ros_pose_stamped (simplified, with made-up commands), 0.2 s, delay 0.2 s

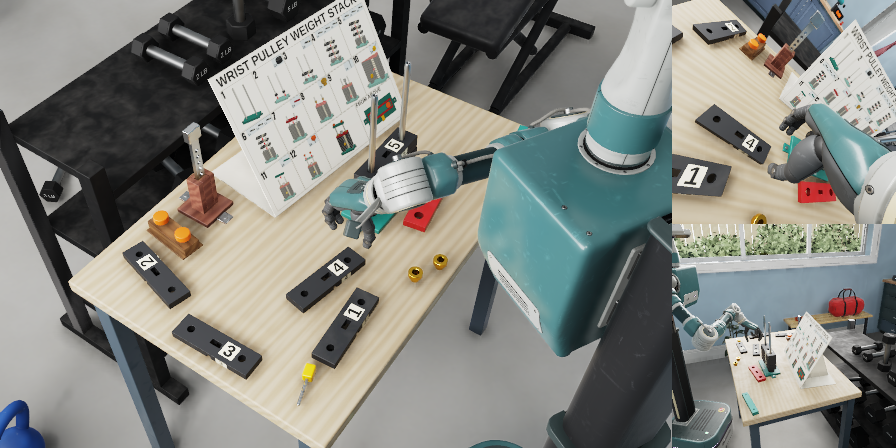R 422 122 108, 5 -8 -100, 93 37 2, 56, tips 15 11 125, 23 82 125, 6 82 126, -10 40 66, -21 39 59. Base. Camera -351 533 1108, 60 -29 -75, -44 -90 0
pose: {position: {x: 0.4219, y: 0.1225, z: 0.1076}, orientation: {x: 0.562, y: 0.826, z: -0.019, w: 0.046}}
gripper: {position: 0.0563}
thumb: {thumb_x: 0.0149, thumb_y: 0.0108, thumb_z: 0.1245}
index: {index_x: 0.0234, index_y: 0.0820, index_z: 0.1253}
middle: {middle_x: 0.0061, middle_y: 0.0822, middle_z: 0.1257}
ring: {ring_x: -0.0098, ring_y: 0.0402, ring_z: 0.0658}
little: {little_x: -0.0214, little_y: 0.0393, little_z: 0.0594}
base: {forward: 0.0000, left: 0.0000, turn_left: 0.000}

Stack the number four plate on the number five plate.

pose: {position: {x: 0.4155, y: 0.1763, z: 0.0808}, orientation: {x: 0.581, y: 0.813, z: -0.015, w: 0.043}}
gripper: {position: 0.0565}
thumb: {thumb_x: 0.0148, thumb_y: 0.0101, thumb_z: 0.1245}
index: {index_x: 0.0233, index_y: 0.0819, index_z: 0.1253}
middle: {middle_x: 0.0060, middle_y: 0.0822, middle_z: 0.1256}
ring: {ring_x: -0.0099, ring_y: 0.0401, ring_z: 0.0663}
little: {little_x: -0.0208, little_y: 0.0394, little_z: 0.0589}
